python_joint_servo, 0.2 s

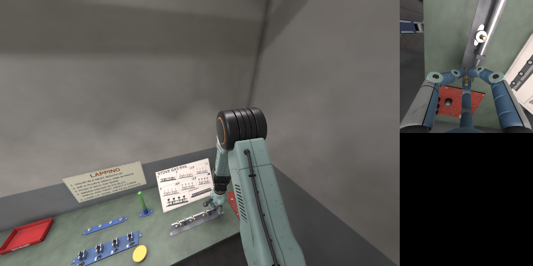R joints 31 31 126 12 18 -9, 315 -207 74, 0 0 -100, 84 -55 0, 9, tips 0 -12 146, 11 5 145, -10 7 145. Torso joints 288. Base. Camera 41 152 799, 67 -56 -49, -64 -77 0
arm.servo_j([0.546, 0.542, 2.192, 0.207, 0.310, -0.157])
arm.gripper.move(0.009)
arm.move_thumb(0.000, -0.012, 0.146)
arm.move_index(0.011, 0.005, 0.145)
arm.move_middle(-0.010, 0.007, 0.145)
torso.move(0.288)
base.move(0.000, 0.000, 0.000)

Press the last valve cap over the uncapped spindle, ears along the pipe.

arm.servo_j([0.547, 0.517, 2.198, 0.194, 0.330, -0.144])
arm.move_thumb(0.000, -0.014, 0.146)
arm.move_index(0.013, 0.006, 0.145)
arm.move_middle(-0.011, 0.008, 0.145)
